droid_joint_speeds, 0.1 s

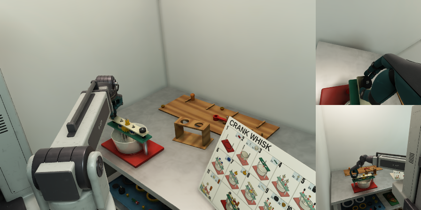R joints -54 91 26 5 -55 -9, 381 516 1007, -1 -1 -100, 48 88 -1, 30, tips 15 25 122, 23 70 123, 6 71 123, -8 31 77, -18 32 68. Torso joints 696. Base. Camera -40 -710 1701, 42 78 -47, 84 -52 -11

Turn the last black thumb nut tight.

[0.29, 0.01, 0.146, 1.17, -0.86, -2.44, 0.68, 0.000, 0.000, 0.000, 0.000, 0.000, 0.000, 0.000, 0.000, 0.000, 0.000, 0.000, 0.000, 0.000, 0.000, 0.000, 0.000, 0.000, 0.000, 0.00]
